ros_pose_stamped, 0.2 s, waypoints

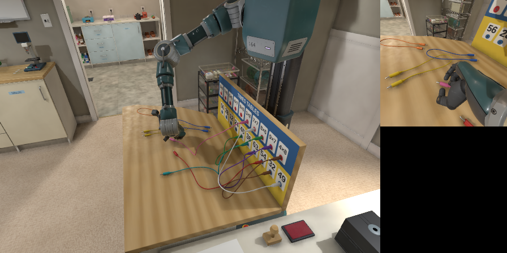R 396 -240 30, 19 -47 -86, -93 -36 -1, 13, tips 17 28 107, 18 67 107, 6 44 74, -10 40 66, -21 39 59. Base. Camera 771 601 689, -43 -72 -55, -85 53 -4
pose: {position: {x: 0.3957, y: -0.2403, z: 0.0297}, orientation: {x: 0.795, y: -0.546, z: 0.218, w: 0.146}}
gripper: {position: 0.0126}
thumb: {thumb_x: 0.0169, thumb_y: 0.0277, thumb_z: 0.1066}
index: {index_x: 0.0175, index_y: 0.0666, index_z: 0.1074}
middle: {middle_x: 0.0064, middle_y: 0.0439, middle_z: 0.0739}
ring: {ring_x: -0.0102, ring_y: 0.0404, ring_z: 0.0655}
little: {little_x: -0.0214, little_y: 0.0395, little_z: 0.0591}
base: {forward: 0.0000, left: 0.0000, turn_left: 0.000}

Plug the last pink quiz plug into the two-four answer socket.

pose: {position: {x: 0.3859, y: -0.2410, z: 0.0206}, orientation: {x: 0.797, y: -0.545, z: 0.214, w: 0.149}}
gripper: {position: 0.0127}
thumb: {thumb_x: 0.0167, thumb_y: 0.0274, thumb_z: 0.1061}
index: {index_x: 0.0177, index_y: 0.0673, index_z: 0.1072}
middle: {middle_x: 0.0064, middle_y: 0.0440, middle_z: 0.0741}
ring: {ring_x: -0.0103, ring_y: 0.0404, ring_z: 0.0651}
little: {little_x: -0.0210, little_y: 0.0395, little_z: 0.0591}
base: {forward: 0.0001, left: -0.0001, turn_left: 0.000}
